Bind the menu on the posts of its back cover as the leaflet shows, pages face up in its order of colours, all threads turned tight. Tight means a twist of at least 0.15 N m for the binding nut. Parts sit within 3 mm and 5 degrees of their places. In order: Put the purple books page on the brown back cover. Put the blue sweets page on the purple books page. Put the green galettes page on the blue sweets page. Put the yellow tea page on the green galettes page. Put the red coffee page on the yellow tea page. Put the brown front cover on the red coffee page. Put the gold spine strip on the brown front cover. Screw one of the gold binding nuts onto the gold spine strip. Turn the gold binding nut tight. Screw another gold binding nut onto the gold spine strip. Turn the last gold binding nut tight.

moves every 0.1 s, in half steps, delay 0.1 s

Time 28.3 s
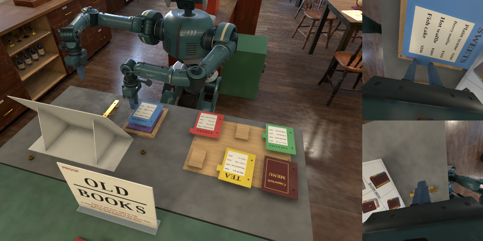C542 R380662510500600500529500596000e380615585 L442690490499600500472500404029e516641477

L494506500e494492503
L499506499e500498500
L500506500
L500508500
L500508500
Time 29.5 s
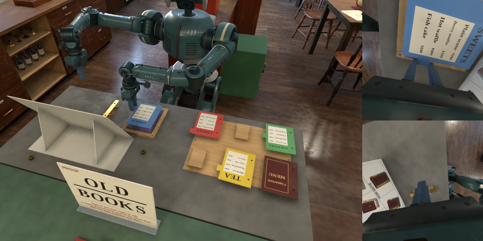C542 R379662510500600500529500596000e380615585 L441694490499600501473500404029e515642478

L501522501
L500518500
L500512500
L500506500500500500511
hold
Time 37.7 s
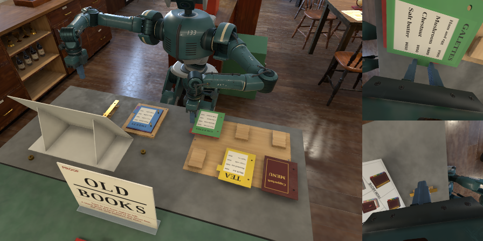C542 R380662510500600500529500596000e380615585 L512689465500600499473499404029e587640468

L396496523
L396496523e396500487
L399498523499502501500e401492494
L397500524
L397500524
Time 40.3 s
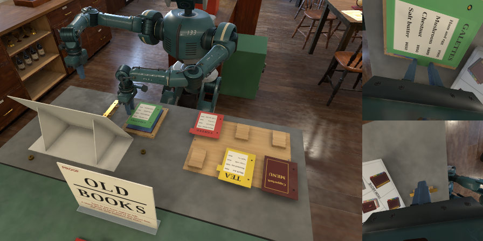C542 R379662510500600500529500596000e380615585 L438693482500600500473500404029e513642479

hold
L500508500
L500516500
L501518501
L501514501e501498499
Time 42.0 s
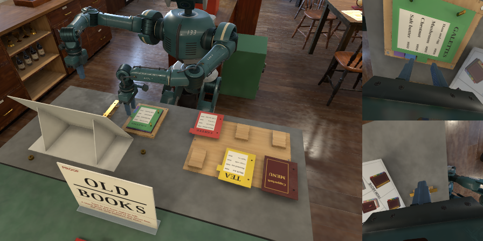C542 R379662510500600500529500596000e380615585 L440690481500600500473500404044e515640477

L565492449
L573500440501502499500e573500464
L573502440e571494468
L572502441500502500500
L573502440
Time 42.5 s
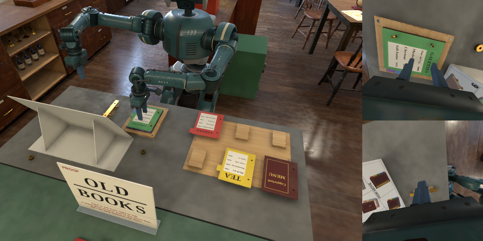C542 R379662510500600500529500596000e380615585 L457687467499600501471500404044e532639468

L575502439
L575502439501502499500
L575502439
L575502441499502499500
L573502443499502499500
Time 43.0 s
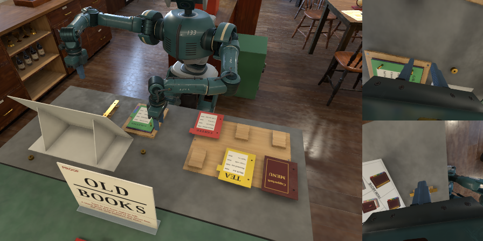C542 R379662510500600500529500596000e380615585 L478688450499600501470500405044e552640464

L573502440500502500500e557492498
L573502440
L575500439500502500500
L575500439
L573502440
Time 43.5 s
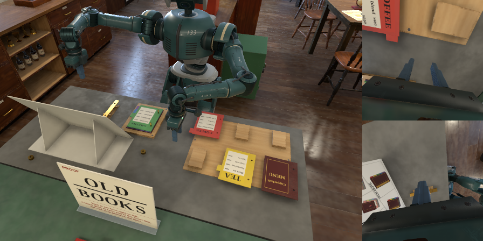C542 R379662510500600500529500596000e380615585 L498688434499600500468500405044e567639464

L575502441500502500500
L576502440
L576502437
L577504436e518492504
L576508440500502500500e513492501
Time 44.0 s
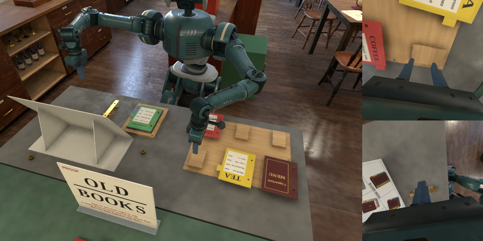C542 R379662510500600500529500596000e380615585 L519688417498600501467500406044e577638465

L572510444e507496501
L557512455
L539510468499500499500
L524508481
L511502491
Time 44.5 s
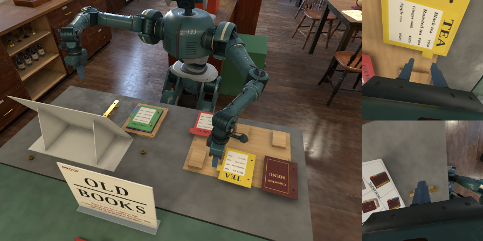C542 R380662510500600500529500596000e380614585 L536691403498600501466500406044e578638465

L503500497
hold
hold
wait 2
L497520497
L494536495497498500500
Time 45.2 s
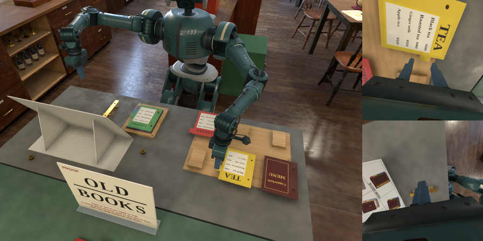C542 R379662510500600500529500596000e380614585 L537691402499600500466500406044e578638465

L497534494
L501520499
hold
L501502499
hold
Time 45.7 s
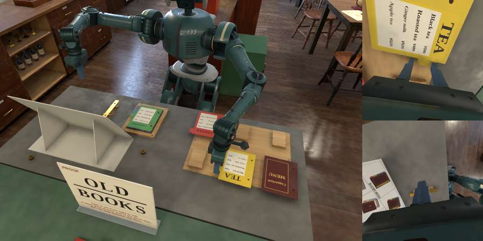C542 R379662510500600500529500596000e380614585 L537698401499600499467499406044e577640465

hold
L500500500500500500460
L500500500500500500460
L500500500500500500460
L499500501500500500466
hold
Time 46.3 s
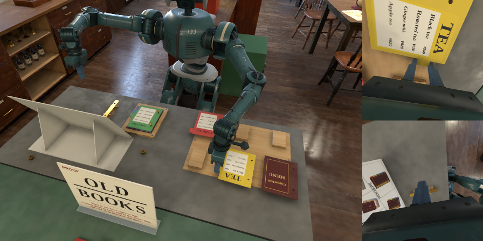C542 R379662510500600500529500596000e380614585 L537698401499600499467499406029e576641465

hold
hold
hold
L499478501
L490460507
L470462526
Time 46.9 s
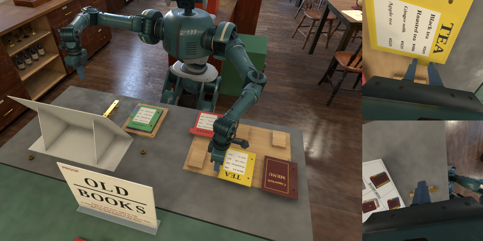C542 R379662510500600500529500596000e380614585 L537695401499600499467499406029e577640465

L448478547e508488500
L431488561500498500500
L423492570
L417496573501498501500
L419498572
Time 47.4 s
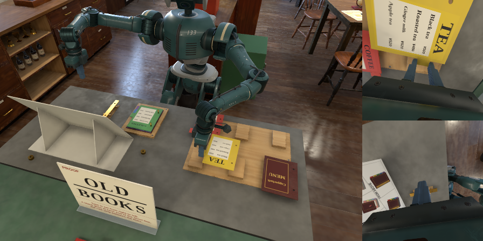C542 R379662510500600500529500596000e380615585 L520690416499600498468498405029e578638465

L417498573
L419496572500498500500
L421496571e457498493
L420496573e453498494
L419496572500498500500e446500496
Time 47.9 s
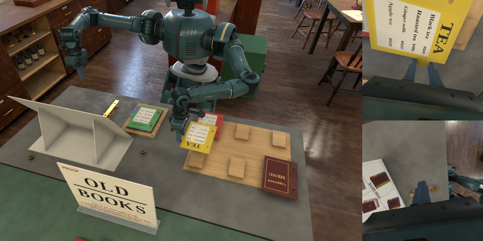C542 R379662510500600500529500596000e380615585 L498689436499600499470498405029e569639464

L419496572
L420496570
L419496572501498501500
L417498567
L415500563
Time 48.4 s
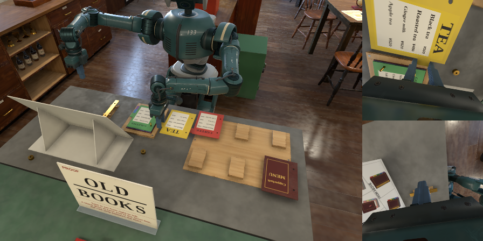C542 R379662510500600500529500596000e380615585 L475688456499600499471499404029e552640464

L411500556e413498519
L408502551e410492525
L404504544
L403504538
L417504529
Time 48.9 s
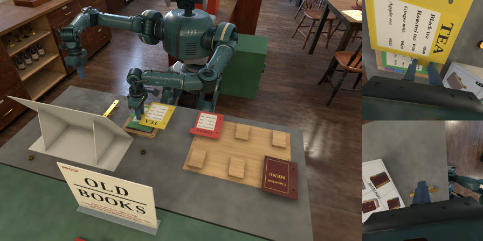C542 R379662510500600500529500596000e380615585 L450689470499600500471500404029e527640470

L438504519
L463502509499500501500
L483500503
hold
L500500500
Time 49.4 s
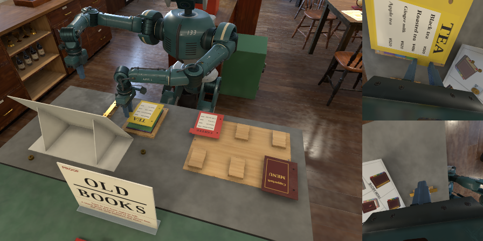C542 R379662510500600500529500596000e380615585 L438690474499600499471499404029e513639479

hold
hold
L496504502501498499500
L490506502
L492506503
L496506502
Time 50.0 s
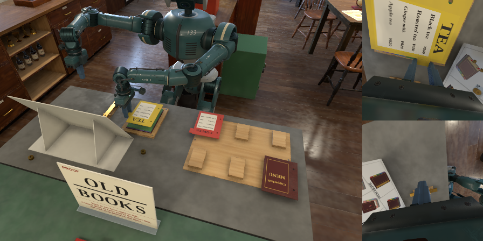C542 R379662510500600500529500596000e380615585 L436691474499600500472500404029e512640480

L500506500
L500508500
L500510500
L500508500
L500504500
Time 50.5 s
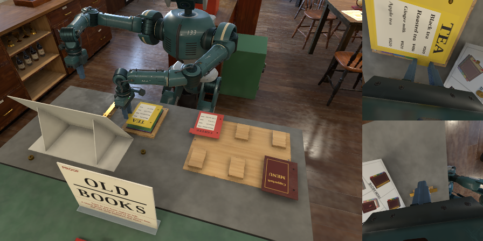C542 R379662510500600500529500596000e380615585 L436693475499600500472500404029e511641480

hold
hold
L500512500
L500520500
L500516500
L500508500501500499511
